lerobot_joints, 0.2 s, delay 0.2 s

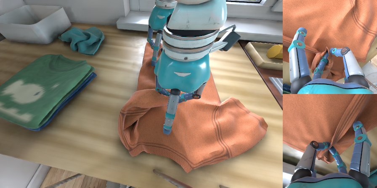R joints 67 22 -67 76 67 -87 -8, 484 -63 26, 0 0 -100, 31 95 0, 0, tips 0 -8 121, 76 0 121, 0 5 118, -83 0 119. L joints 82 10 -91 102 -107 68 1, 272 -77 36, -3 -15 -99, -35 -93 15, 0, tips 0 8 120, 75 0 122, 0 -4 118, -75 0 122. Torso joints 401. Base. Head 0 56. Camera 148 0 240, 56 0 -83, 0 -100 0
{"right_j1.pos": 66.6, "right_j2.pos": 21.5, "right_j3.pos": -66.9, "right_j4.pos": 75.9, "right_j5.pos": 67.3, "right_j6.pos": -86.6, "right_j7.pos": -7.5, "right_grip.pos": 0, "right_thumb_x.pos": 0.0, "right_thumb_y.pos": -8.3, "right_thumb_z.pos": 120.8, "right_index_x.pos": 76.0, "right_index_y.pos": 0.0, "right_index_z.pos": 121.4, "right_middle_x.pos": 0.0, "right_middle_y.pos": 5.2, "right_middle_z.pos": 118.3, "right_ring_x.pos": -82.6, "right_ring_y.pos": 0.0, "right_ring_z.pos": 119.1, "left_j1.pos": 82.3, "left_j2.pos": 9.9, "left_j3.pos": -90.6, "left_j4.pos": 102.5, "left_j5.pos": -107.1, "left_j6.pos": 68.3, "left_j7.pos": 0.8, "left_grip.pos": 0, "left_thumb_x.pos": 0.0, "left_thumb_y.pos": 7.8, "left_thumb_z.pos": 120.4, "left_index_x.pos": 75.4, "left_index_y.pos": 0.0, "left_index_z.pos": 121.5, "left_middle_x.pos": 0.0, "left_middle_y.pos": -3.6, "left_middle_z.pos": 118.4, "left_ring_x.pos": -75.5, "left_ring_y.pos": 0.0, "left_ring_z.pos": 121.7, "t1.pos": 400.8, "forward.pos": 0.0, "left.pos": 0.0, "turn_left.pos": 0.0, "pan.pos": 0.1, "tilt.pos": 56.1}

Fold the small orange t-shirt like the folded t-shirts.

{"right_j1.pos": 66.5, "right_j2.pos": 21.6, "right_j3.pos": -66.9, "right_j4.pos": 75.8, "right_j5.pos": 67.2, "right_j6.pos": -86.4, "right_j7.pos": -7.7, "right_grip.pos": 0, "right_thumb_x.pos": 0.0, "right_thumb_y.pos": 3.8, "right_thumb_z.pos": 113.1, "right_index_x.pos": 75.6, "right_index_y.pos": 0.0, "right_index_z.pos": 121.6, "right_middle_x.pos": 0.0, "right_middle_y.pos": -9.7, "right_middle_z.pos": 108.3, "right_ring_x.pos": -83.3, "right_ring_y.pos": 0.0, "right_ring_z.pos": 118.3, "left_j1.pos": 81.7, "left_j2.pos": 9.4, "left_j3.pos": -91.0, "left_j4.pos": 101.8, "left_j5.pos": -107.8, "left_j6.pos": 67.7, "left_j7.pos": 0.8, "left_grip.pos": 0, "left_thumb_x.pos": 0.0, "left_thumb_y.pos": -3.9, "left_thumb_z.pos": 112.9, "left_index_x.pos": 75.2, "left_index_y.pos": 0.0, "left_index_z.pos": 121.6, "left_middle_x.pos": 0.0, "left_middle_y.pos": 11.3, "left_middle_z.pos": 107.9, "left_ring_x.pos": -75.5, "left_ring_y.pos": 0.0, "left_ring_z.pos": 121.6, "t1.pos": 400.8, "forward.pos": -0.1, "left.pos": 0.0, "turn_left.pos": 0.0, "pan.pos": 0.1, "tilt.pos": 56.0}
